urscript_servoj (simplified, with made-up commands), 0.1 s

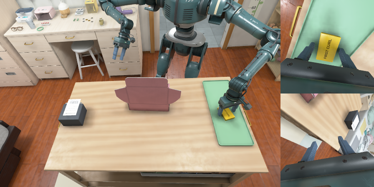R joints 81 63 -91 130 43 -74 -13, 474 -235 178, 64 -3 -77, 77 -3 64, 65. L joints 54 71 -73 89 75 -72 67, 437 461 24, 4 6 -100, 74 -67 -1, 75. Torso joints 431. Base. Camera 1095 396 867, -50 -39 -77, -53 84 -9
right: servoj([1.4157, 1.1019, -1.5830, 2.2665, 0.7461, -1.2936, -0.2325])
right: rq_move(105)
left: servoj([0.9509, 1.2420, -1.2722, 1.5510, 1.3050, -1.2574, 1.1609])
left: rq_move(82)
set_torso([0.431])
set_base([0.000, 0.000, 0.0000])

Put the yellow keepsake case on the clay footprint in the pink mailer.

left: servoj([0.9398, 1.2350, -1.2749, 1.5435, 1.2979, -1.2424, 1.1632])
